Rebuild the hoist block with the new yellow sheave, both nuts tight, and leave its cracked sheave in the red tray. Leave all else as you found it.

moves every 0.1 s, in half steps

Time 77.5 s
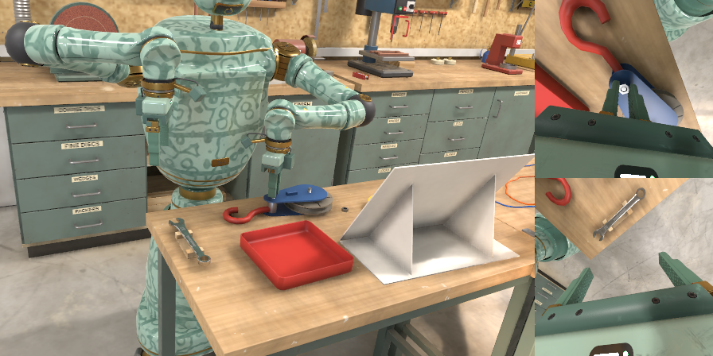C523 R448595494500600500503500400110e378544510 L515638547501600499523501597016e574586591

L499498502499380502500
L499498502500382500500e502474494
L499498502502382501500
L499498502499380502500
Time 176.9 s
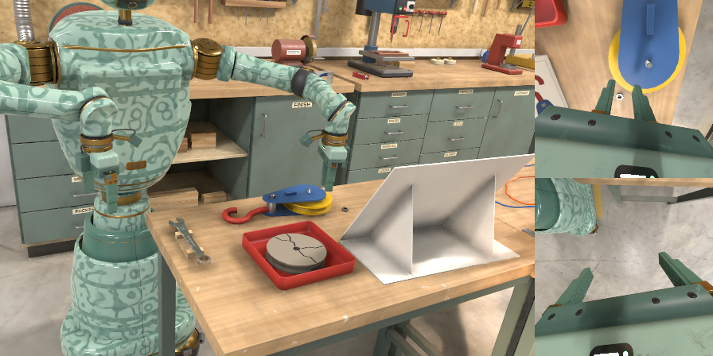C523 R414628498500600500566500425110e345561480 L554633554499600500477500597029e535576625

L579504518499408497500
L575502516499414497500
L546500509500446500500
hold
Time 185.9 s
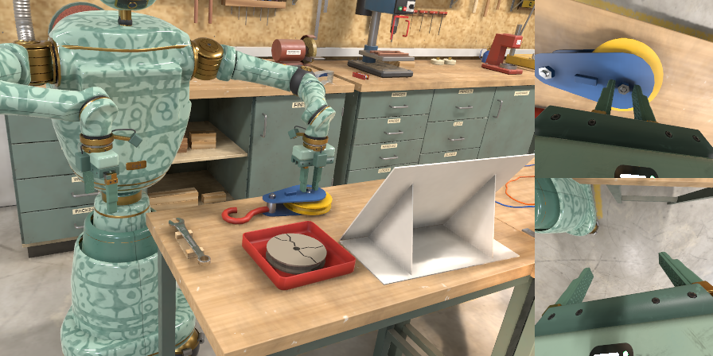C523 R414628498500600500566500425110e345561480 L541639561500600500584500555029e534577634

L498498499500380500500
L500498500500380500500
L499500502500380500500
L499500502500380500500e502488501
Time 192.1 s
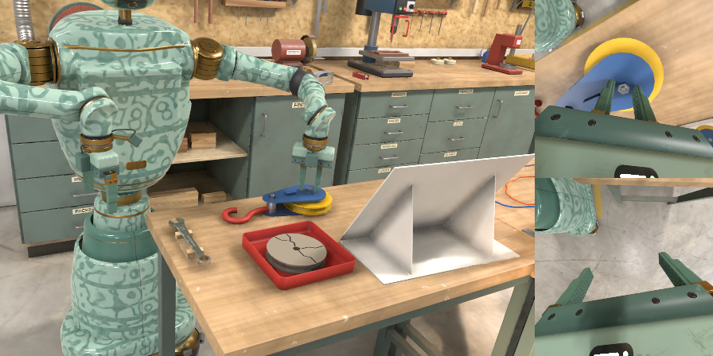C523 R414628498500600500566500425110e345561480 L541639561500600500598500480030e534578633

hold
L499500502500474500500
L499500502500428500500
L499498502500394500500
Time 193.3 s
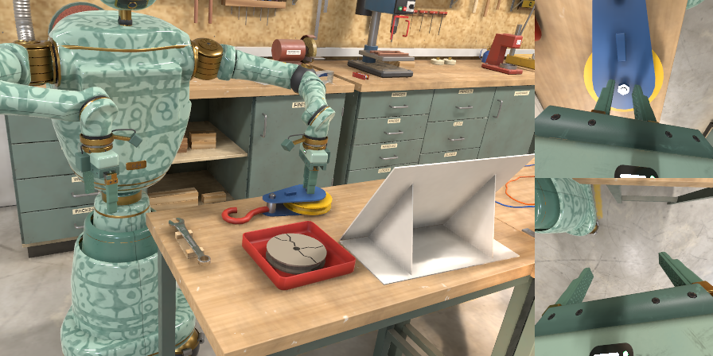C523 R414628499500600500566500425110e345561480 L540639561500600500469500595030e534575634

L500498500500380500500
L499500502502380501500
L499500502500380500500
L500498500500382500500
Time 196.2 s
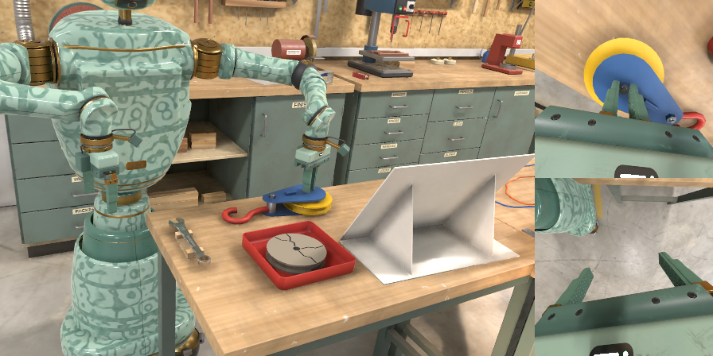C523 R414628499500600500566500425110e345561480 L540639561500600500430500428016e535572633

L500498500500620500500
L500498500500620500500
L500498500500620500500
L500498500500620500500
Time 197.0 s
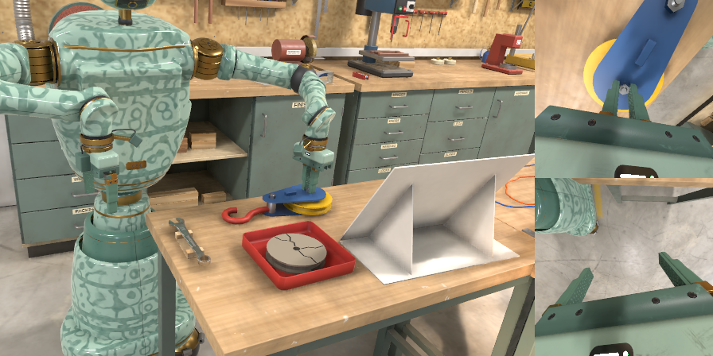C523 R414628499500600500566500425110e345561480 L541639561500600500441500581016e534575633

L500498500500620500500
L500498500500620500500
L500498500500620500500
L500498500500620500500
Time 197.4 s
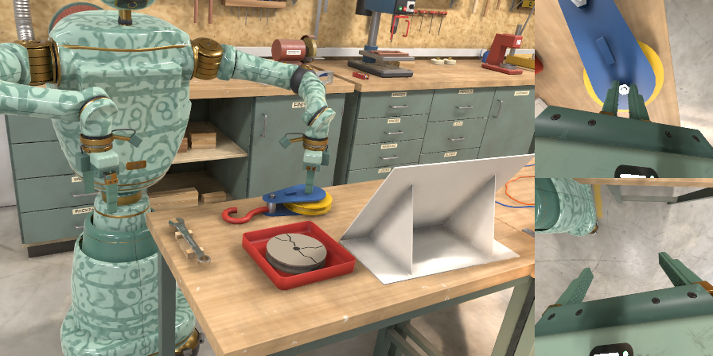C523 R414628498500600500566500425110e345561480 L541640561500600500514500599016e534576633

L500498500500620500500
L500498500500620500500
L500498500500618500500
L500498500500618500500
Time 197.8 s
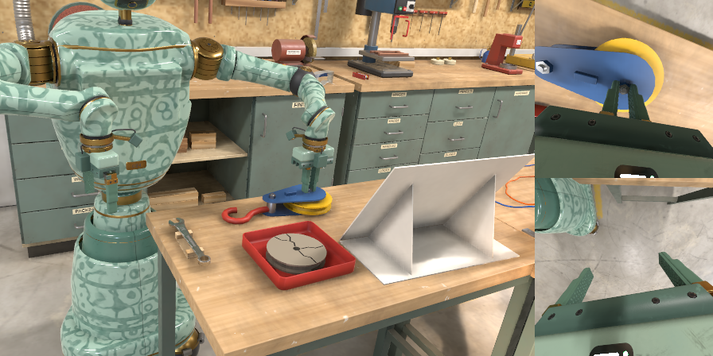C523 R414628499500600500566500425110e345561480 L540640561500600500590500543016e534578633

L500498500500620500500e500500500
L500498500500594500500
L500498500500548500500
hold
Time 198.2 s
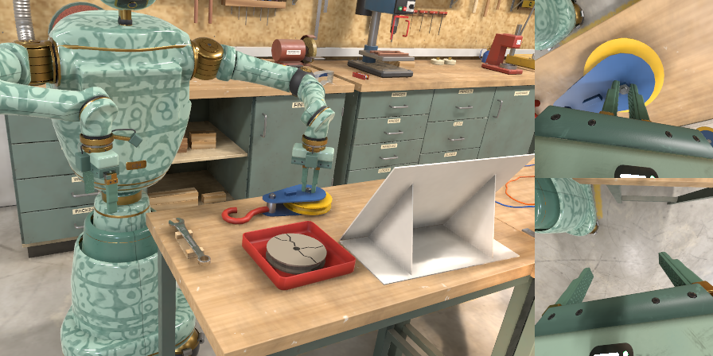C523 R414628499500600500566500425110e345561480 L540640561500600500598500482016e534578633

hold
L500496500500498500513
hold
hold
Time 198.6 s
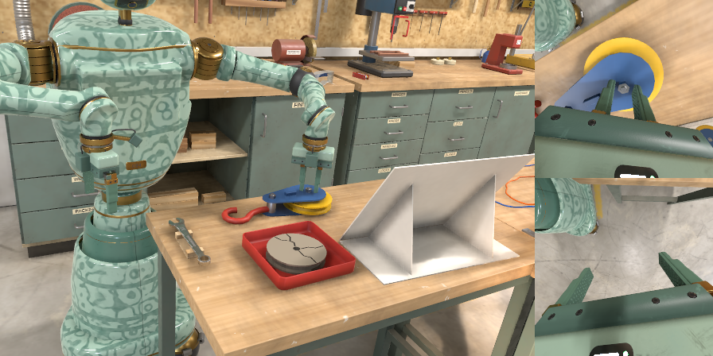C523 R414628498500600500566500425110e345561480 L541639561500600500598500481029e534578633

L499500502
L499500502500492500500
L499500502500452500500
L499500502500408500500
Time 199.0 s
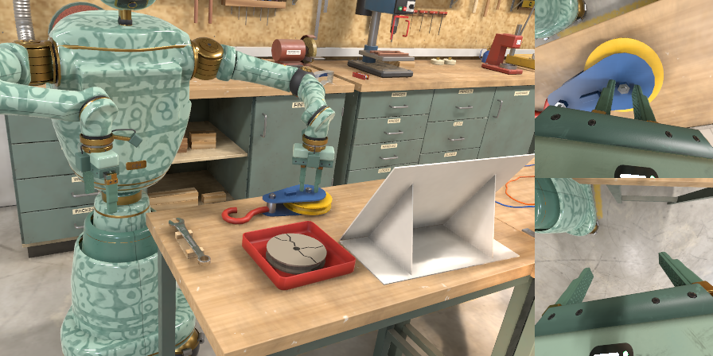C523 R414628498500600500566500425110e345561480 L541639561500600500600500504029e534578633

L499500502500386500500
L500500500500382500500
L498498499500380500500
L498498499500380500500
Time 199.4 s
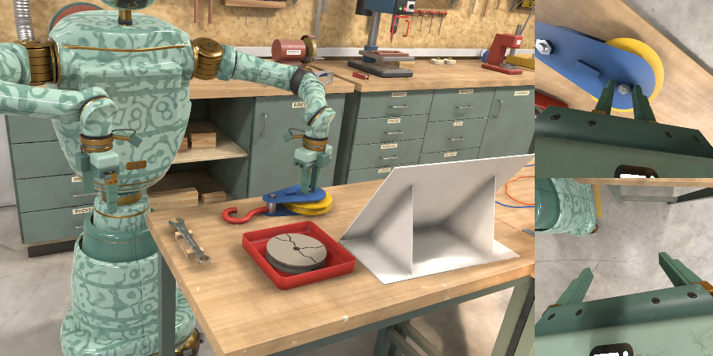C523 R414628498500600500566500425110e345561480 L540639561500600500562500579029e534577633

L499498502500380500500
L499500502500380500500
L497500501500380500500
L498498499500382500500e503488499
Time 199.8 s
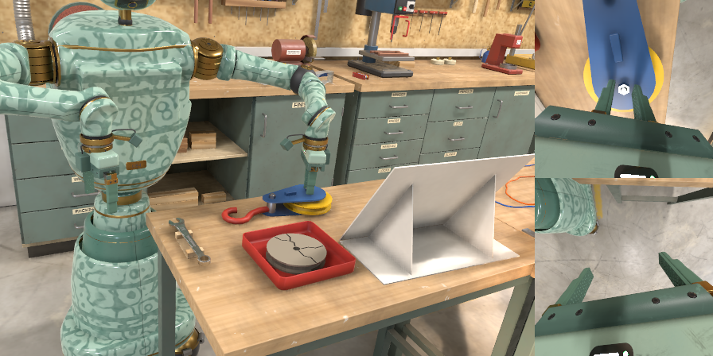C523 R414628498500600500566500425110e345561480 L540639561500600500479500598029e534576633

L500498500500382500500
L500498500500380500500
L499500502500380500500
L499500502500380500500
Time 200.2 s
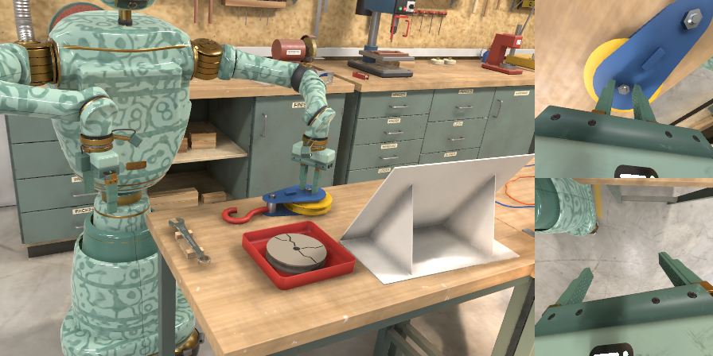C523 R414628498500600500566500425110e345561480 L540639561500600500412500547029e534574633

L499500502500380500500
L500498500500382500500
L500498500500382500500
L498498499500380500500
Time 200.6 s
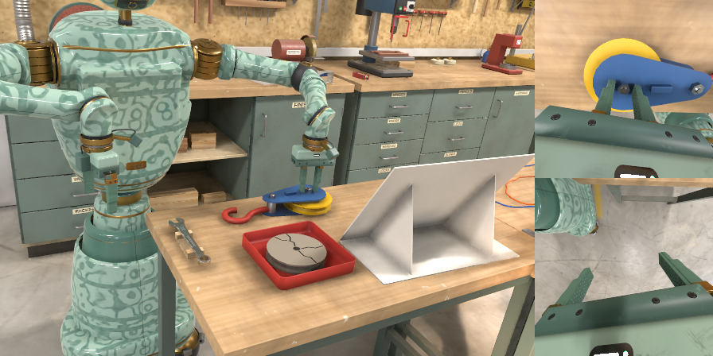C523 R414628498500600500566500425110e345561480 L541639561500600500404500473029e534574633

L497500501500380500500
L499500502500380500500e501488496
L499500502500382500500
L500498500500382500500
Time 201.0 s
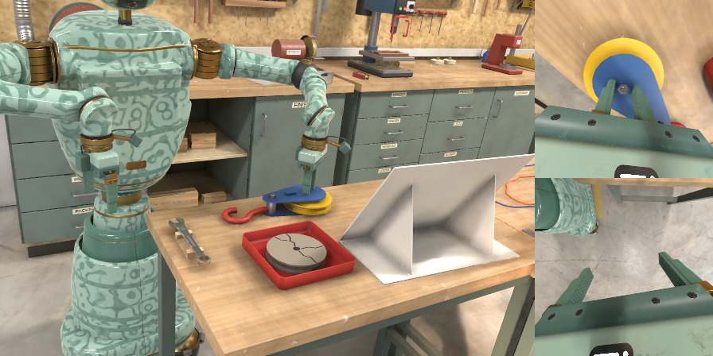C523 R414628498500600500566500425110e345561480 L540639561500600500469500405029e535572633

L500500500500380500500
L500498500500388500500
L499498502500430500500
L497498501500474500500
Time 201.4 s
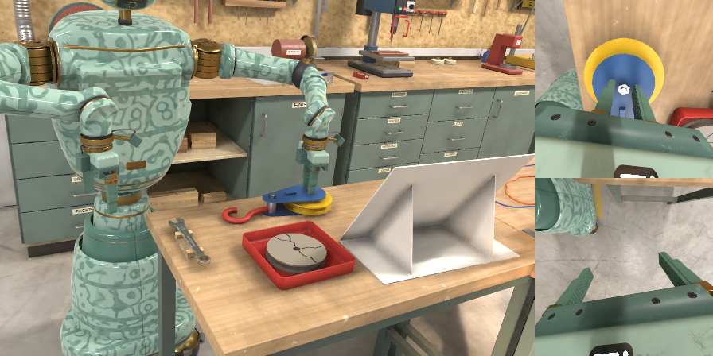C523 R414628498500600500566500425110e345561480 L541639561500600500532500405029e535571632

hold
hold
L500500500500500500471
hold
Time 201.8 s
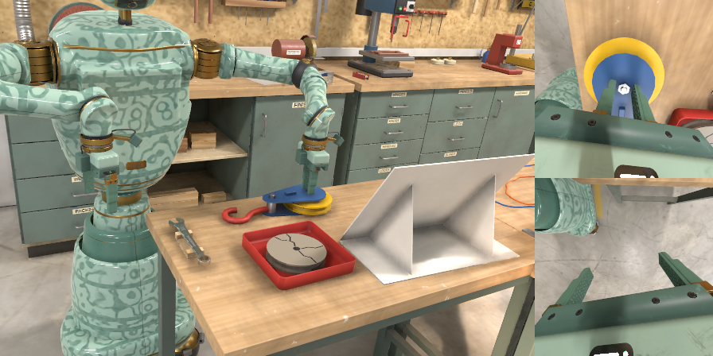C523 R414628498500600500566500425110e345561480 L540639561500600500532500405017e535571632

hold
hold
L499498502500508500500
L499498502500548500500
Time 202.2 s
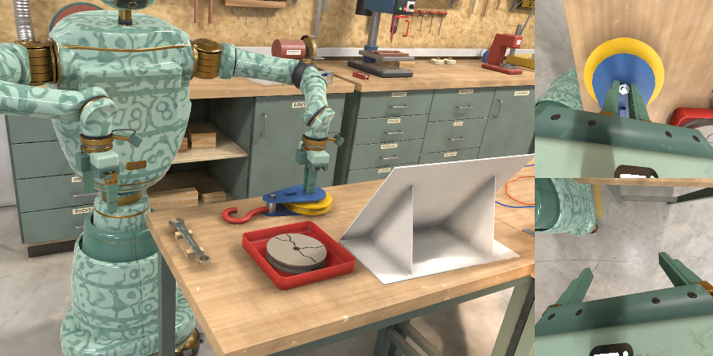C523 R414628498500600500566500425110e345561480 L540639561500600500530500405016e535571632

L500498500500592500500
L500498500499616502500
L500498500499620502500
L500498500500620500500
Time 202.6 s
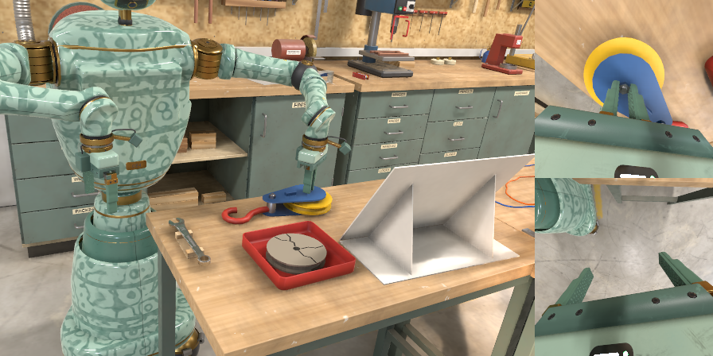C523 R414628499500600500566500425110e345561480 L540640561500600500447500415016e535573633

L500498500500618500500
L500498500500618500500e500498500
L500498500500620500500
L500498500500620500500
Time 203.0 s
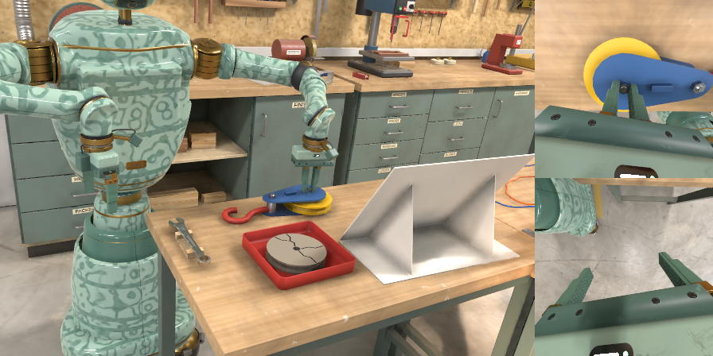C523 R414628499500600500566500425110e345561480 L541640561500600500401500486016e535573633

L500498500500620500500
L498498499500620500500
L498498499500618500500
L498498499499618502500
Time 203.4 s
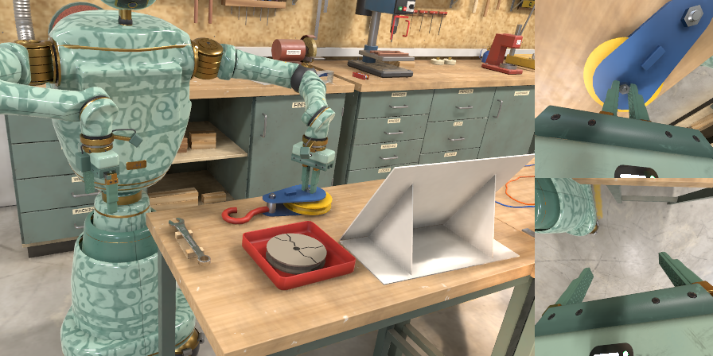C523 R414628499500600500566500425110e345561480 L541640561500600500425500567016e534575633

L498498499499620502500
L498498499500620500500
L498498499500620500500
L498498499500620500500
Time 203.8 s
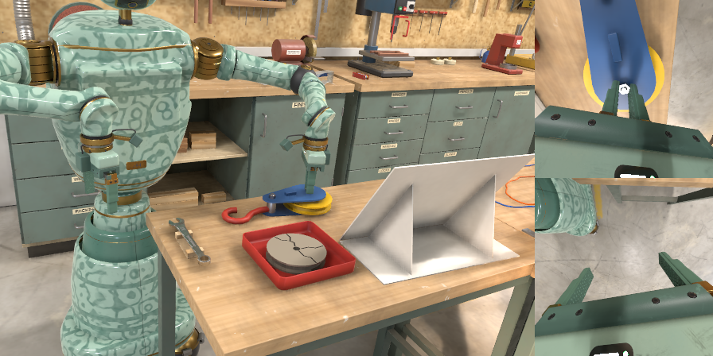C523 R414628499500600500566500425110e345561480 L541640561500600500503500600016e534576633

L497498501500620500500e500500500
L497498501500618500500
L497498501500618500500
L497498501500620500500
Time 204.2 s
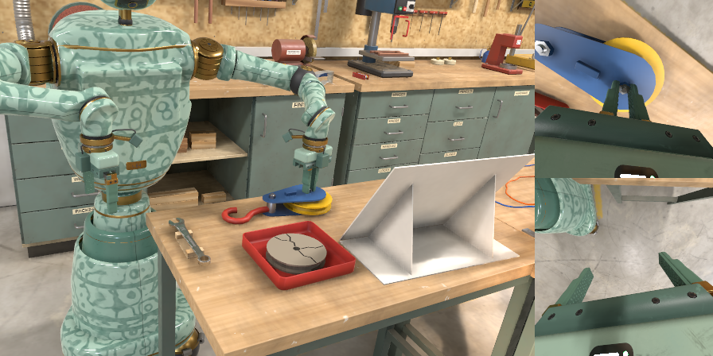C523 R414628498500600500566500425110e345561480 L541640561500600500579500562016e534577633

L499498502500620500500
L499498502502620501500
L499498502502612501500
L499498502500570500500
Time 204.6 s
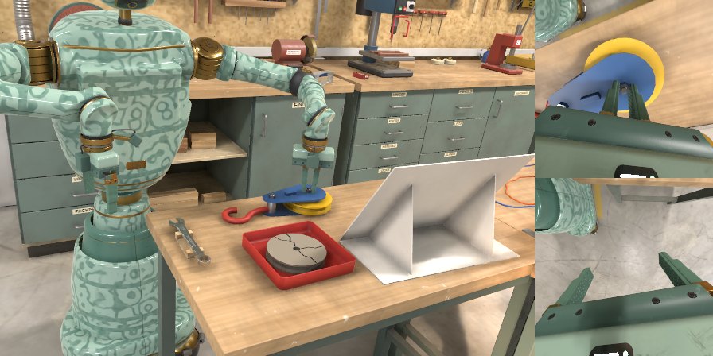C523 R414628498500600500566500425110e345561480 L540640561500600500600500492016e534579633

L499498502500526500500
hold
hold
L499498502500500500513
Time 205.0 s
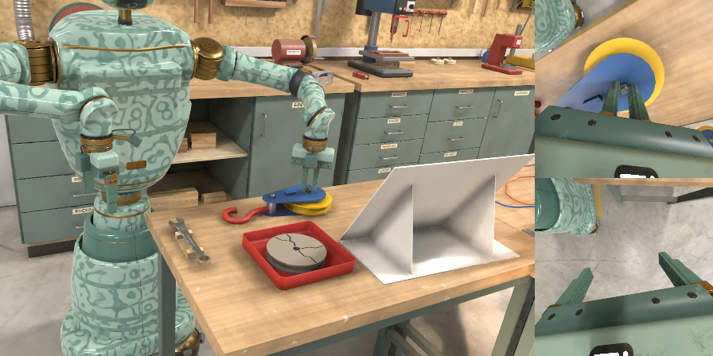C523 R414628498500600500566500425110e345561480 L540640561500600500598500480017e533579633

hold
hold
hold
L500498500500492500500
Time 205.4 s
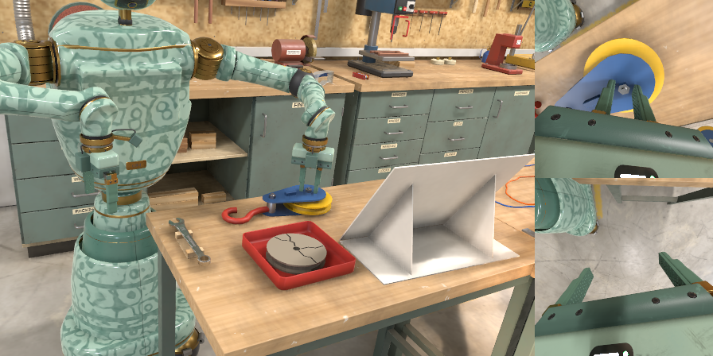C523 R414628498500600500566500425110e345561480 L540640561500600500598500481029e533579634

L500498500500452500500
L499500502500408500500
L499500502500384500500
L500498500500380500500
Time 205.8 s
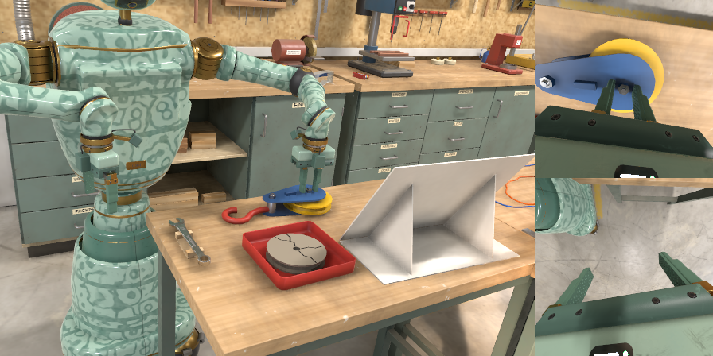C523 R414628498500600500566500425110e345561480 L540640561500600500589500545029e534578633

L500498500500380500500e503488499
L497500501500382500500
L498498499500380500500
L500498500500380500500
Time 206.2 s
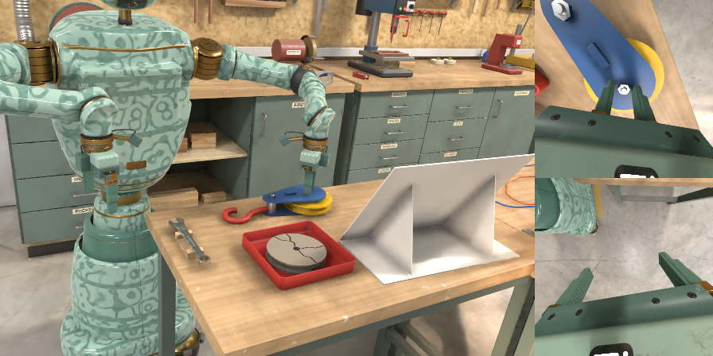C523 R414628499500600500566500425110e345561480 L541640561500600500523500597029e534576633

L500500500500380500500
L499500502500382500500
L497498501500382500500
L498498499500380500500
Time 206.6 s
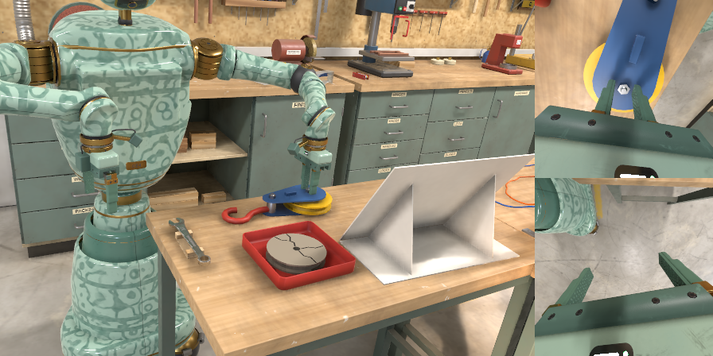C523 R414628498500600500566500425110e345561480 L540640561500600500440500580029e534575633

L500500500500380500500
L500500500500380500500e503486499
L499498502500382500500
L499498502500382500500
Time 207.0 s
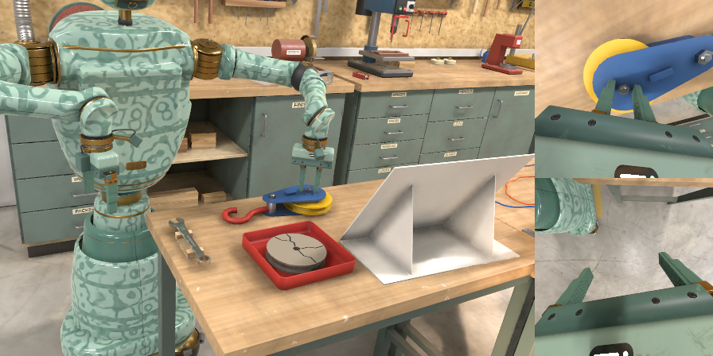C523 R414628498500600500566500425110e345561480 L540640561500600500400500506029e535573633

L499500502502380501500
L500500500500380500500
L500498500500380500500
L499498502500380500500
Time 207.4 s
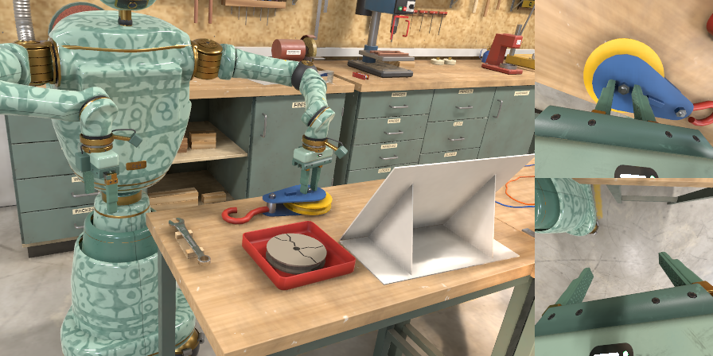C523 R414628498500600500566500425110e345561480 L541640561500600500432500427029e535573633

L499500502500382500500
L498500499500382500500
L498498499500380500500
L497498501498388499500
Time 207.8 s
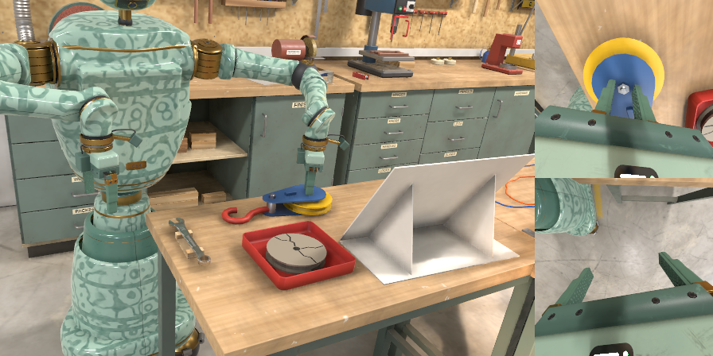C523 R414628498500600500566500425110e345561480 L540640561500600500511500401029e535572632

L499498502498430499500
L500498500500474500500
hold
L500500500500500500500
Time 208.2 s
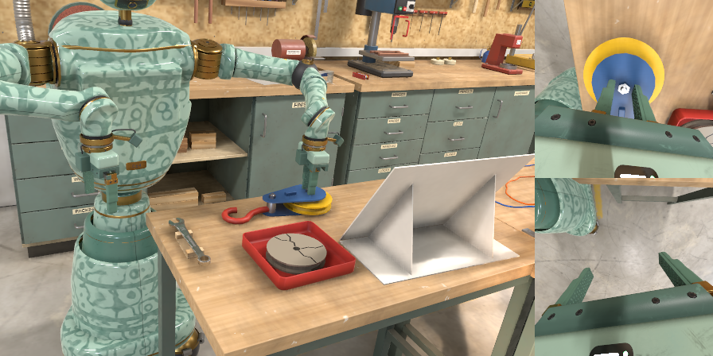C523 R414628498500600500566500425110e345561480 L540640561500600500532500405029e535572632

L499500502500500500471
hold
hold
hold
L499498502500508500500
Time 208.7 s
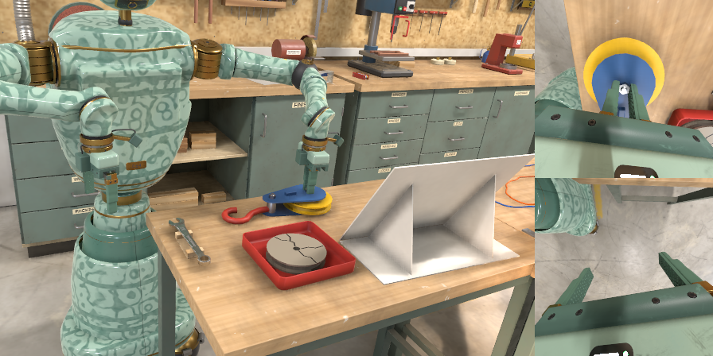C523 R414628498500600500566500425110e345561480 L540640561500600500532500405016e535572633

L499498502500548500500
L499498502500592500500
L500498500500614500500e500498500
L500498500500616500500
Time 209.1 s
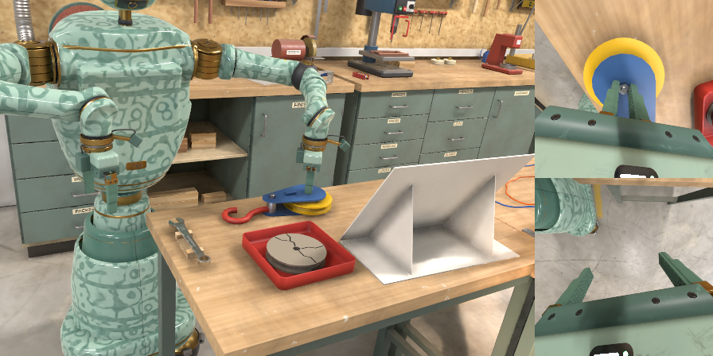C523 R414628498500600500566500425110e345561480 L540640561500600500478500403016e535572633

L500498500500616500500
L500498500500618500500
L500498500500618500500
L500498500500618500500
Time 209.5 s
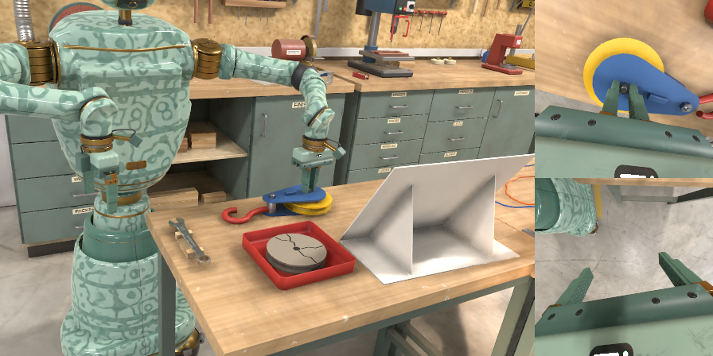C523 R414628499500600500566500425110e345561480 L540640561500600500412500453016e535573633

L500498500500618500500
L500498500500618500500
L498498499500618500500
L498498499500618500500
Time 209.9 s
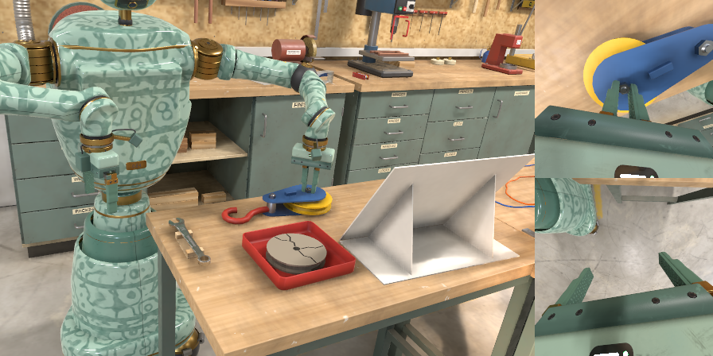C523 R414628499500600500566500425110e345561480 L541640561500600500407500536016e534575633

L498498499500618500500
L498498499500618500500e501500498
L498498499500618500500
L498498499500618500500
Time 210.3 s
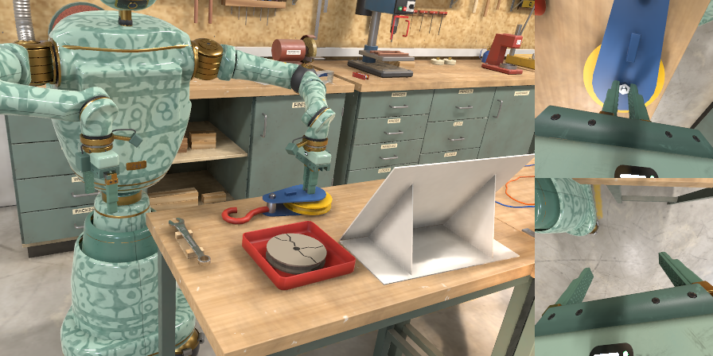C523 R414628499500600500566500425110e345561480 L541640561500600500467500594016e534575633

L497498501500618500500
L497498501500618500500
L497498501500618500500
L497498501500618500500
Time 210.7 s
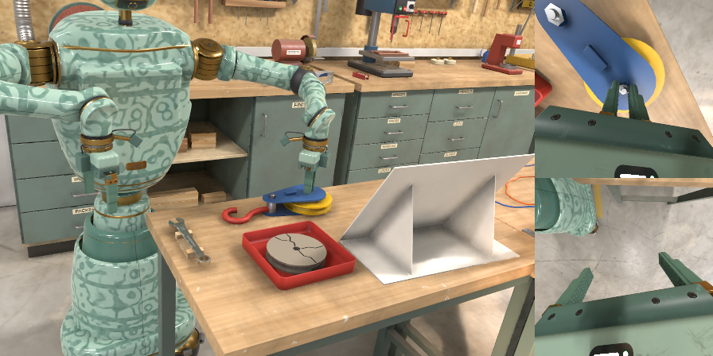C523 R414628498500600500566500425110e345561480 L541640561500600500550500586016e534577633

L497498501500618500500
L499498502500610500500
L499498502500570500500
L499498502500528500500
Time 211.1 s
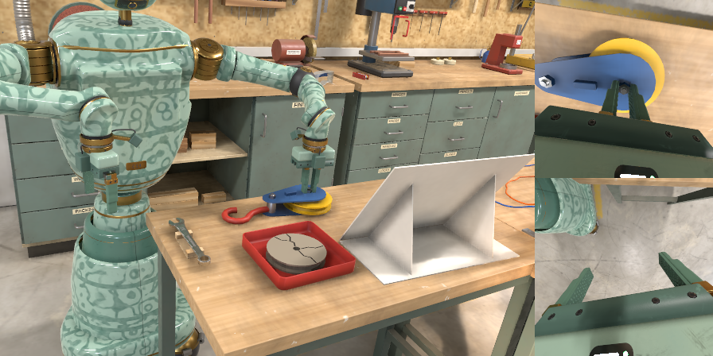C523 R414628498500600500566500425110e345561480 L540640561500600500594500533018e534578634

hold
hold
R492498493500506500500 L499498502500502500512
R484498485500512500500 L498494499500500500500
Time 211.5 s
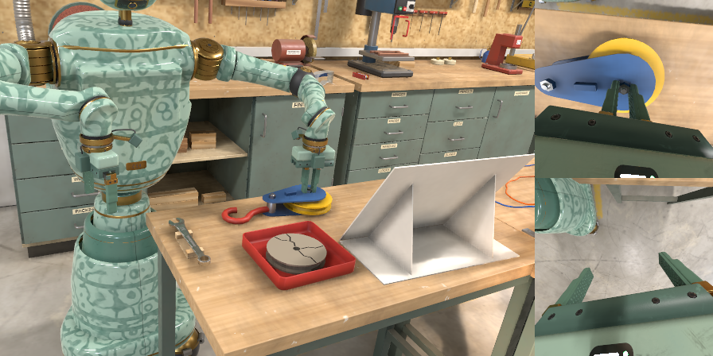C523 R413628498500600500565500424110e344561480 L540640561500600500595500531028e534578634

R481498482500516500500 L487478489501486498500
R481500482500516500500 L471462474500466496500
R482500480500516500500 L455468457498442495500e506490462
R480498479500516500500 L443484443496424494500
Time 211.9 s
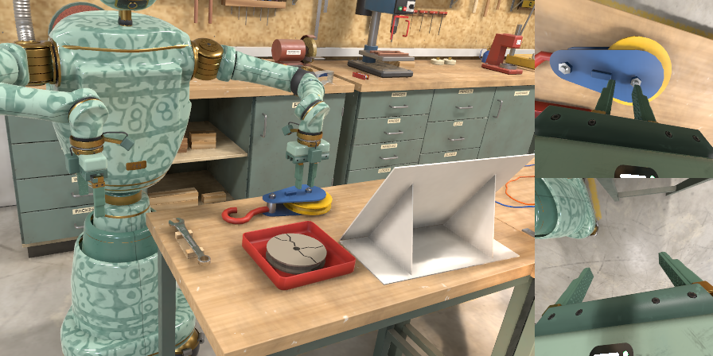C523 R410628494500600500557500418110e339561481 L537635557502600499589499546029e534577629

R481498482500516500500 L438492438497416492500
R481498482500514500500 L437494437497414492508
R481498482498514499500 L436492439497414492500
R482498480498516499500 L436492439497412492500
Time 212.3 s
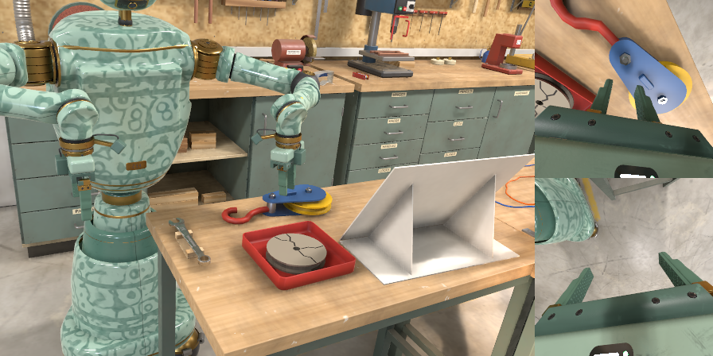C523 R406628490500600500546500411110e335561482 L522633542509600500539496592037e534577613

R481498482500516500500 L436492439497412492500
R481498482500516500500 L436492439497414492500
R481500482500514500500 L435492441498414493500
R482500480500514500500 L434492442500412494500
